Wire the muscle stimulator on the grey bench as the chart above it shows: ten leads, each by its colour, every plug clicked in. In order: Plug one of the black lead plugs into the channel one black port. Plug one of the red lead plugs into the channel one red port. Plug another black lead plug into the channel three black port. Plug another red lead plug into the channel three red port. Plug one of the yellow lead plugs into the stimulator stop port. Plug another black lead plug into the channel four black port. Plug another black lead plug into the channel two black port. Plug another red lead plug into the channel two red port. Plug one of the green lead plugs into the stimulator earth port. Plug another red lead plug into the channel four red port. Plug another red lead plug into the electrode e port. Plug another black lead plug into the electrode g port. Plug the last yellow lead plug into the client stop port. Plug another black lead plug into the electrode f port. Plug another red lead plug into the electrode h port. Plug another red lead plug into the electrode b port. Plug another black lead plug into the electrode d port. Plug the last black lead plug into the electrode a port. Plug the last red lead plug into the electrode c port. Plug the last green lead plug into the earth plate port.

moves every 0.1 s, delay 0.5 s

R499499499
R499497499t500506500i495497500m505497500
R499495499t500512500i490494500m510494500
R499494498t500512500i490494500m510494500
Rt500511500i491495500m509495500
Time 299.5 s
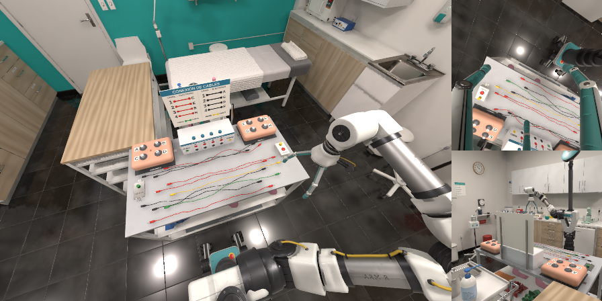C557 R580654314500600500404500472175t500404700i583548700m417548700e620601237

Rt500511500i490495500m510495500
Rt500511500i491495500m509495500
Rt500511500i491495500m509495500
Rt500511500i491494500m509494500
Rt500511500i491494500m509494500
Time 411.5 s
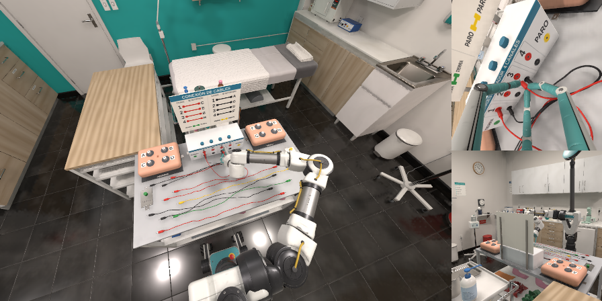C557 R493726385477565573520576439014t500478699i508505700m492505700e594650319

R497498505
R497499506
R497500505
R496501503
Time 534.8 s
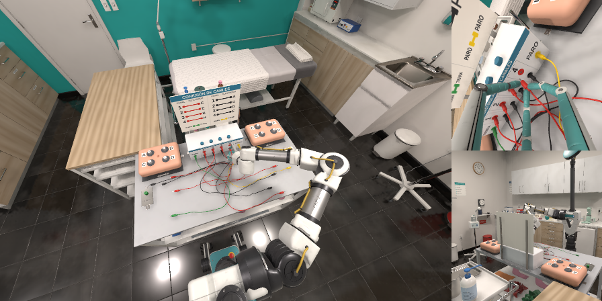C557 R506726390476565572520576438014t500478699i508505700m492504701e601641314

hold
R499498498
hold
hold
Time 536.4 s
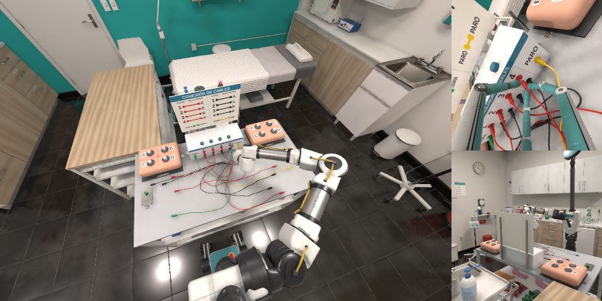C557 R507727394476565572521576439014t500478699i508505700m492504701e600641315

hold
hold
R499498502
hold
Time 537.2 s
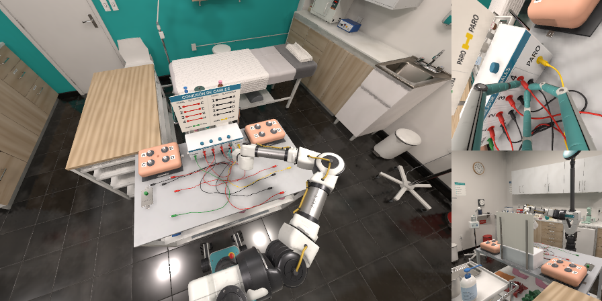C557 R505728396476565572521576439016t500478699i507507700m492507701e598641316

R498495506
R498494507
R497494508i495498498e497496502
R497494509m507497497
R496495510i494496498m507495498
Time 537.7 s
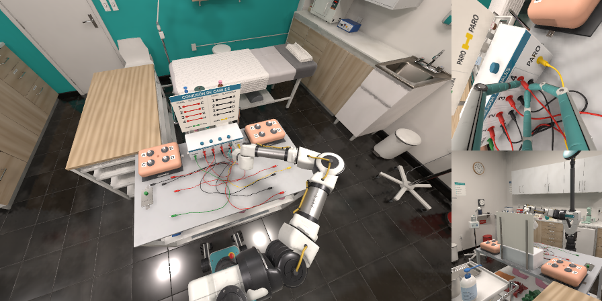C557 R506728397476565572521576439016t500478699i507507700m492507701e598641316

R496496511i493494498m506493498
R496496512i494492498
R496495512i497494499m506491498
R497496509
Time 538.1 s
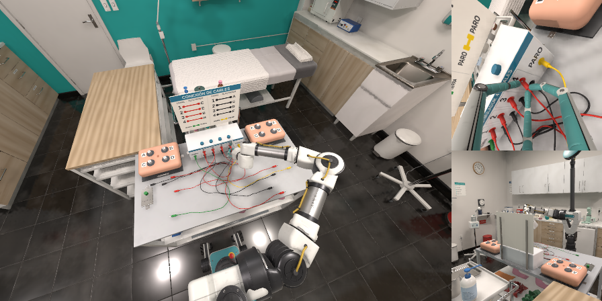C557 R505727398476565572521576438019t500478699i508510701m492509701e597640316

hold
hold
hold
R498498506i498496499m503495499
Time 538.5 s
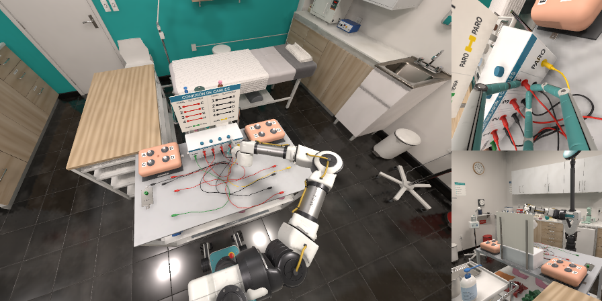C557 R504727401476566572521576438021t500478699i508512701m492511701e596640318

R499498505i500499500m500499500
R500500501t500499500i501500500m499500500
R501501497t500497500i501499500m498499500
R502501492t500496500i502499500m498499500
R503500488
R505494483500501500500t500499500e510499493
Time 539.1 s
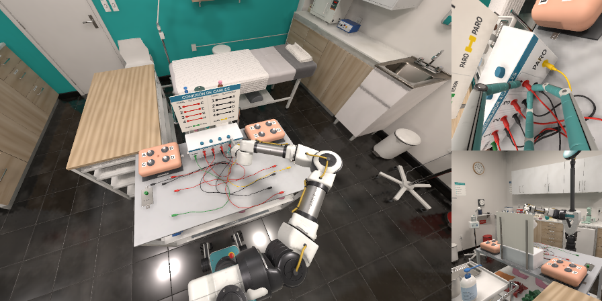C557 R504726401476566572521575438024t500479699i509515701m493514701e595640318

R507487480500502500500t500501501i505499500m495499500e511495491
R510481476500507500500t500503500i505497499m493498499e511492490
R514478474500512500500t500504500i504496499m494497499e508493492
R518477473500518500500t500504500i502497499m497497499e505491494
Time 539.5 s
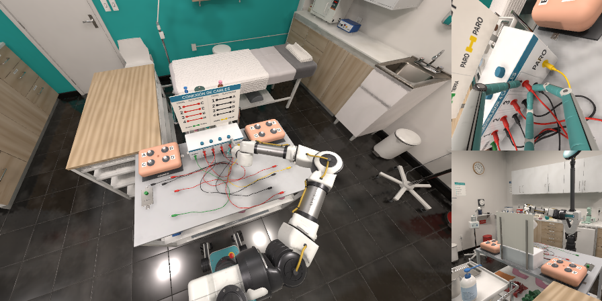C557 R505726400476565572521576439027t500476699i511515701m491514701e597641316

R523479473500522500500i501498500e500490497
R527482475500524500500
R529486477500525499500
R531490479500526499500
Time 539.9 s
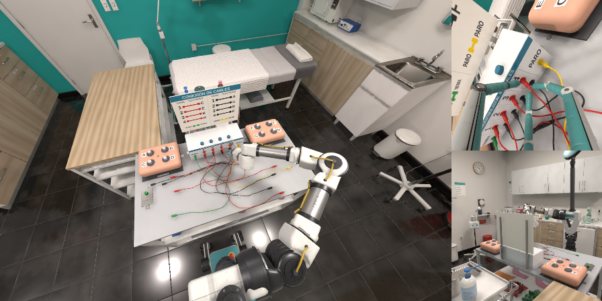C557 R508723394479565573518576438029t500477699i515513700m485513700e600639313

R532495480500526499500
R534498481500526499500
R535501482500526499500e492499505
R535503484500526499500
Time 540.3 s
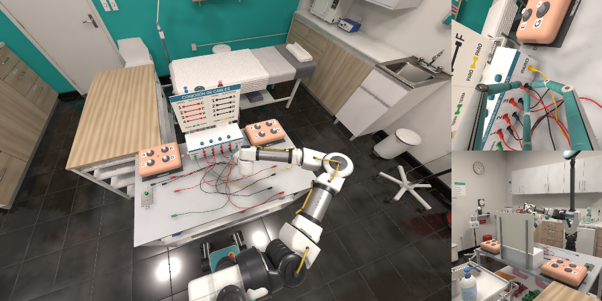C557 R517716385496565576502576435027t500480699i517510700m483510700e600635313

R534505485500526499500
R534508486500526499500
R535510487500526499500
R534513488500526499500
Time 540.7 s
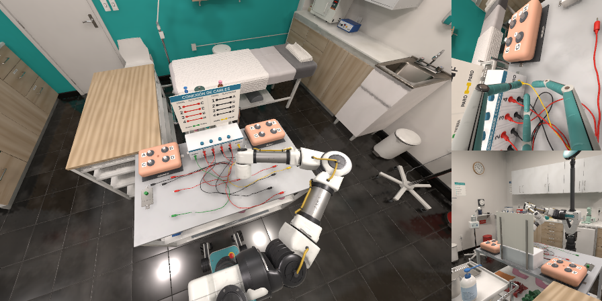C557 R529715379518565574484576437027t500480699i517510700m483510700e598635314

R533515488500526499500e495512507
R532518490500526499500e495512507
R531520490500526500500e496513506
R530523492501525500500
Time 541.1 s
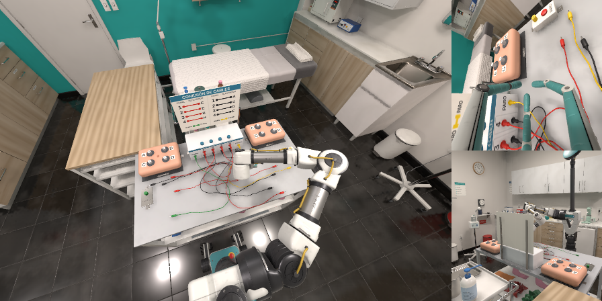C557 R542717374539565566467576444027t500480699i517510700m483510700e596636316

R529526492501524500500
R527527493500519499500
R524526493500514499500
R518521493500509500500
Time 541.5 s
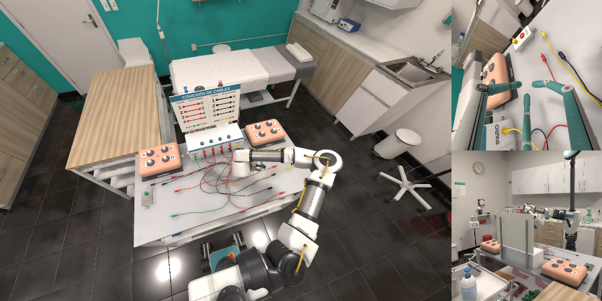C557 R555723370557565551453576456027t500480699i517510700m483510700e594640318

R513515495
R506508497
hold
R500501498
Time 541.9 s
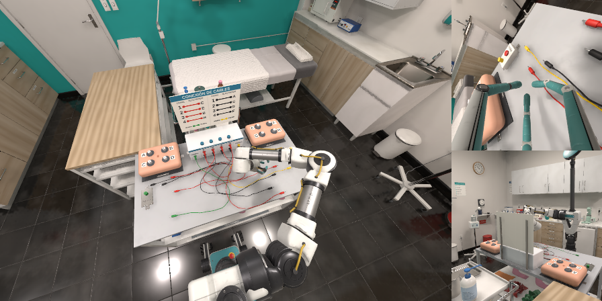C557 R565731366568564536443577470027t500480699i517510700m483510700e593645319

hold
hold
hold
Rt500495500i496497500m504497500
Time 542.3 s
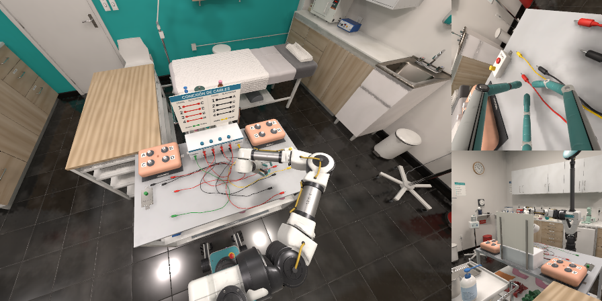C557 R570736365570564532441576473027t500480699i517510700m483510700e595648319

hold
Rt500495500i496497500m504497500
Rt500497500i497499500
hold
Rm501500500
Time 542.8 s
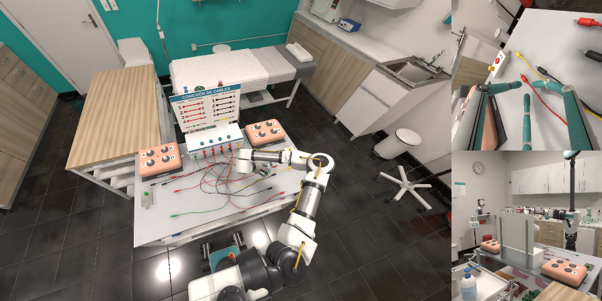C557 R570737365569565532441576473027t500480699i517510700m483510700e595648319

hold
hold
hold
R503500501500501500500
R508502504500502500500
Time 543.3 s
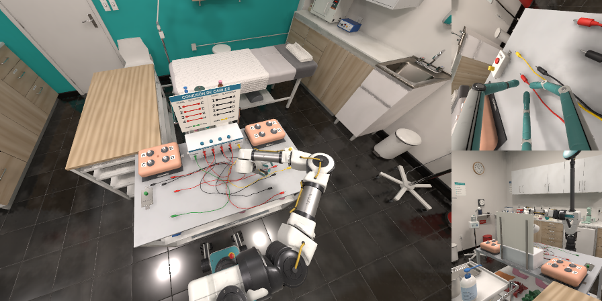C557 R570737365569565532441576473023t500473699i511507700m489507700e595648319

R515505508500505499500
R520508511500506499500
R520509511500506500500
R518509509500505500500
R512509505
R506509502501502500500
R502508501
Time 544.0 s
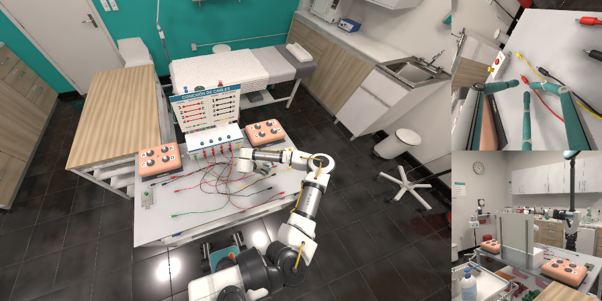C557 R573738367571564529441577475023t500473699i511507700m489507700e596649319

R501506500
R500503499500500500500e498500501
hold
Ri501500500
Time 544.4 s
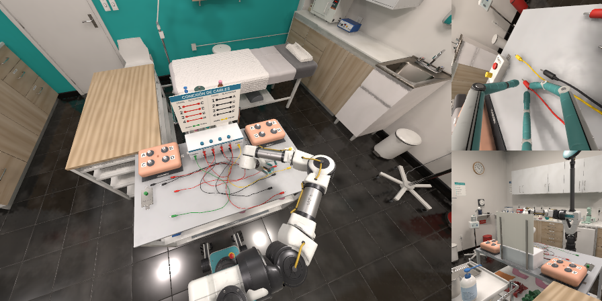C557 R578742369572564525440577478023t500473699i511507700m489507700e597651318

hold
Ri502501500
hold
Ri497499501m504499501
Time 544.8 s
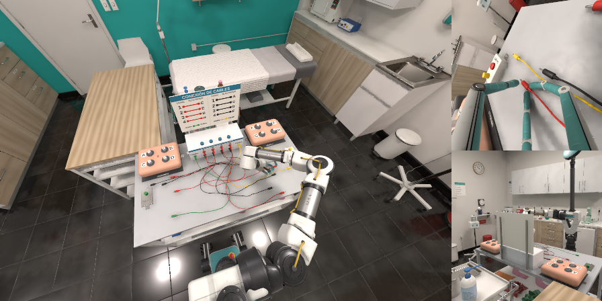C557 R579744370572564525439577479022t500473699i511506700m489506699e596652319

Ri496500501m504500501
Rm504500501
Ri495500500m505500500
Ri495500500m506499499
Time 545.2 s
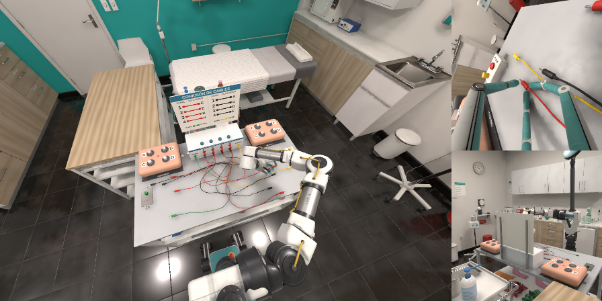C557 R579744370572564525439577479023t500473699i512506699m489506699e596652319

Ri494500499m507499498
Ri492499498m508498497
hold
hold
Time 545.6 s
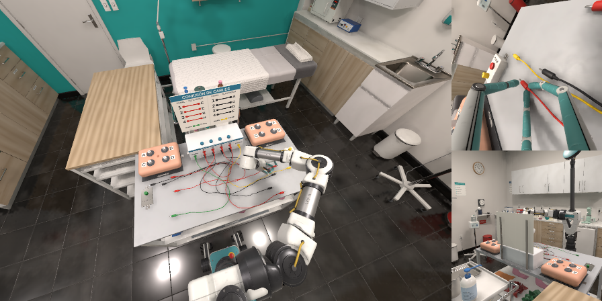C557 R579744370572564525439577479019t500473699i509505701m492505701e596652319

hold
R499497499
R499493500
R499484503502500501500
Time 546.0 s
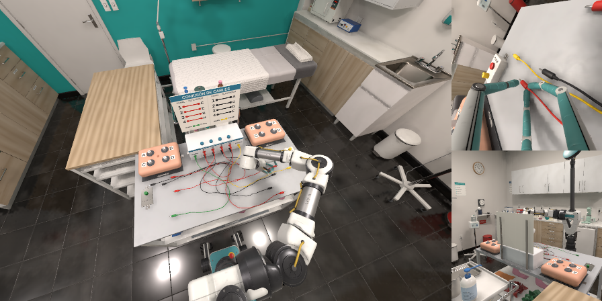C557 R579744370572564525439577479017t500473699i509504701m493504700e596652319

R498475507504501501500
R497467512508503503500
R496464515512504505500
R496468514514504506500
R497476510513504505500
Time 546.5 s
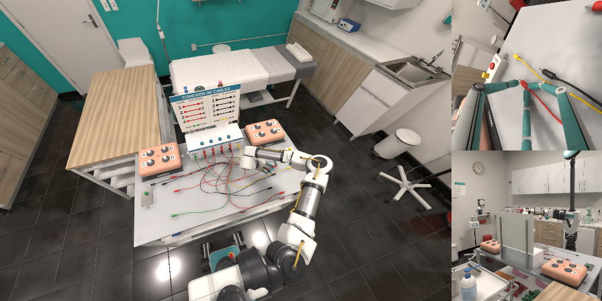C557 R579744370572564525439577479017t500473699i508505701m493504700e596651318

R498485506
hold
hold
R499498499501500500500
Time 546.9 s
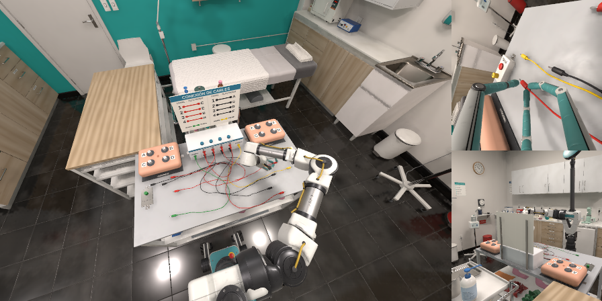C557 R578734375570565529436576488017t500473699i509505701m493504700e599647316

hold
hold
R499496501502501501500
R498492504505503502500
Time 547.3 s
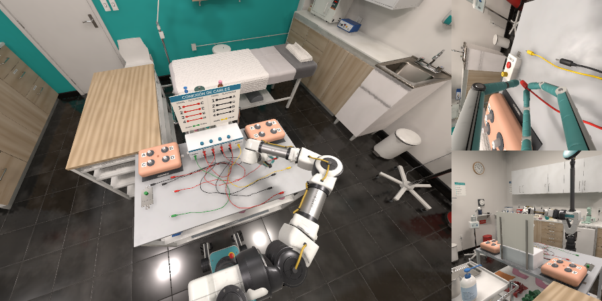C557 R577729377569564533433574496017t500473699i509505701m493504700e600647315

R497485509510505504500
R496479514514508506500e502495498
R495474519518510508500e499494499
R494472523519512509500e496493501
R493471525519513509500
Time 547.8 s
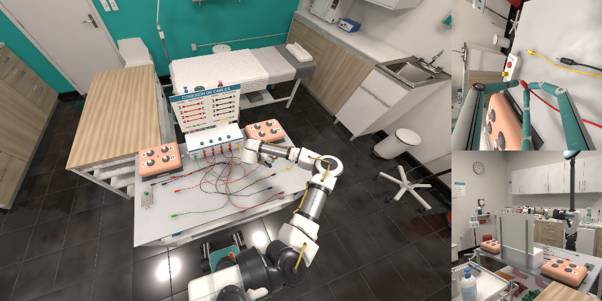C557 R577729378569564534432573499017t500473699i509505701m493504700e600647315

R493472527518514510500
R493473528517515511500
R493474529516516512500
R492475529515516514500
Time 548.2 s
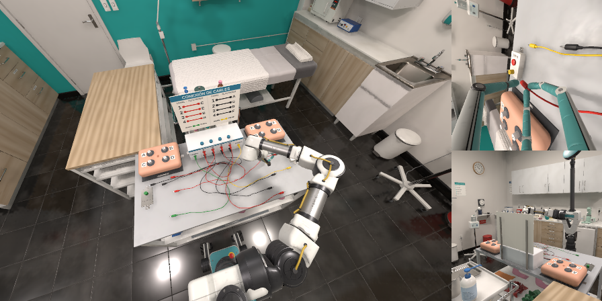C557 R576721384567564538427566518017t500473699i509505701m493504700e600644315

R493476529514516515500
R493478529512515516500
R493479529511515517500
R493480529510514519500
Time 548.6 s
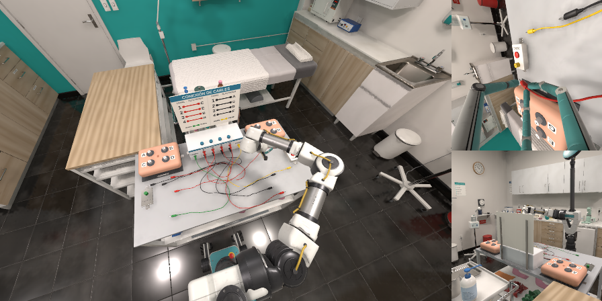C557 R573713394566564539425551542017t500473699i509505701m493504700e597643317

R494481529509514520500
R495483528509513521500
R495485527509512521500
R495487527509510521500e500515503
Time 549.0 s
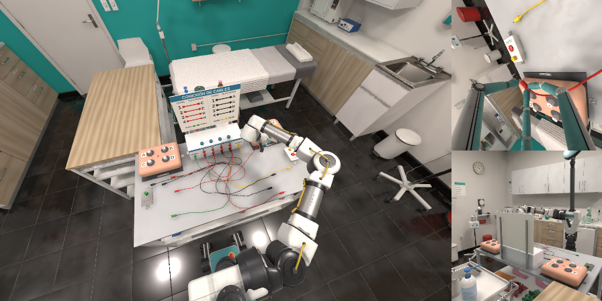C557 R571706403561570537428531562017t500473699i509505701m493504700e594642318

R495487526509509522500e501527505
R496490526509509522500e502538505
R497492525509508523500e502541504
R497494524509508523500e500543503
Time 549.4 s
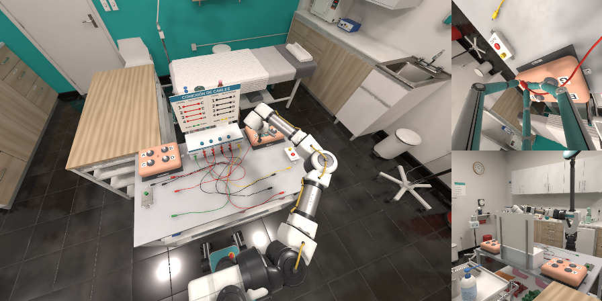C557 R568702413549580535434508575017t500473699i509505701m493504700e592642320

R497495523510507523500e499544502
R498497523511507522500e498544501
R498500523511506522500e496545501
R498502522511506522500e494546499
